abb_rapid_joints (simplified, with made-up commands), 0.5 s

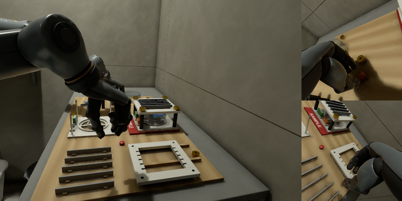R joints 41 62 -38 112 59 -66 26, 617 -190 970, 0 0 -100, 90 43 0, 21, tips 17 28 123, 25 66 125, 6 66 124, -13 40 67. L joints 70 66 -91 95 43 -61 98, 679 309 879, 4 3 -100, -85 -53 -5, 20, tips 17 -29 124, 25 -65 125, 6 -65 125, -13 -40 67. Torso joints 638. Base. Camera 602 -574 1171, 27 91 -31, 96 -26 7
T_ROB_R: MoveAbsJ [41.4,61.9,-38.2,111.7,59.3,-65.6,25.9], v10, fine, tool0;
T_ROB_R: g_MoveTo 21.4;
T_ROB_R: Set_thumb [17.0,28.0,123.4];
T_ROB_R: Set_index [25.2,65.7,124.6];
T_ROB_R: Set_middle [5.6,66.0,124.2];
T_ROB_R: Set_ring [-13.1,40.2,66.8];
T_ROB_L: MoveAbsJ [70.2,66.2,-91.0,95.0,42.6,-60.7,97.5], v10, fine, tool0;
T_ROB_L: g_MoveTo 19.6;
T_ROB_L: Set_thumb [16.7,-28.6,123.7];
T_ROB_L: Set_index [25.1,-64.5,124.6];
T_ROB_L: Set_middle [5.6,-64.9,124.9];
T_ROB_L: Set_ring [-13.1,-40.3,66.8];
Set_torso [637.8];
Set_base [0.0,0.0,0.0];

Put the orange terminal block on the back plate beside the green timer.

T_ROB_R: MoveAbsJ [41.3,61.9,-38.2,111.6,59.2,-65.5,25.8], v10, fine, tool0;
T_ROB_R: g_MoveTo 21.2;
T_ROB_R: Set_thumb [17.0,27.7,123.4];
T_ROB_R: Set_index [25.1,65.9,124.7];
T_ROB_R: Set_middle [5.6,65.4,124.5];
T_ROB_R: Set_ring [-13.1,40.7,66.6];
T_ROB_L: MoveAbsJ [67.9,63.8,-90.9,92.3,40.6,-59.6,98.5], v50, fine, tool0;
T_ROB_L: g_MoveTo 0.0;
T_ROB_L: Set_thumb [16.7,-37.0,123.8];
T_ROB_L: Set_index [24.8,-56.4,124.7];
T_ROB_L: Set_middle [5.6,-54.9,125.0];
T_ROB_L: Set_ring [-13.3,-40.3,66.9];
